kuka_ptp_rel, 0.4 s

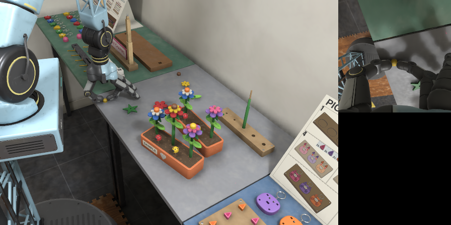R joints -55 39 -1 137 13 4 40, 305 343 10, -1 0 -100, 100 4 -1, 10, tips 0 -19 159, 30 125 157, 0 15 161, -30 125 156. Torso joints 497. Camera 276 -736 794, 21 75 -63, 97 -25 2

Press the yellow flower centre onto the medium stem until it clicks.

PTP_REL {A1 -1.28, A2 -4.29, A3 -1.42, A4 0.85, A5 -0.10, A6 3.52, A7 0.24}
GRIP(0.0)
SET_thumb({thumb_x 0.0, thumb_y 6.2, thumb_z -1.2})
SET_index({index_x 0.0, index_y -11.6, index_z 9.0})
SET_middle({middle_x 0.0, middle_y -5.5, middle_z -3.4})
SET_ring({ring_x 0.0, ring_y -12.7, ring_z 10.1})
